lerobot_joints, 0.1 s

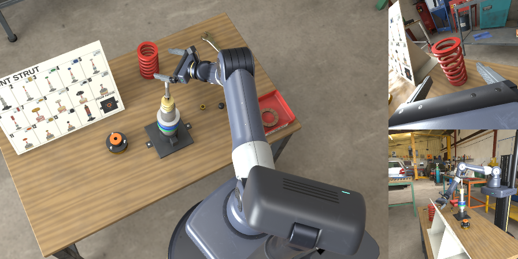R joints 30 86 62 108 54 32, 691 -171 105, 84 40 -37, 43 -90 1, 110. Torso joints 541. Base. Camera -39 360 1584, 28 -28 -92, -64 -77 4
{"j1.pos": 30.3, "j2.pos": 86.2, "j3.pos": 61.9, "j4.pos": 107.8, "j5.pos": 53.7, "j6.pos": 32.3, "grip.pos": 100, "t1.pos": 540.9, "forward.pos": 0.0, "left.pos": 0.0, "turn_left.pos": 0.0}

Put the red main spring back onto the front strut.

{"j1.pos": 26.4, "j2.pos": 88.9, "j3.pos": 54.8, "j4.pos": 108.1, "j5.pos": 50.2, "j6.pos": 37.0, "grip.pos": 100, "t1.pos": 540.9, "forward.pos": 0.0, "left.pos": 0.0, "turn_left.pos": 0.0}
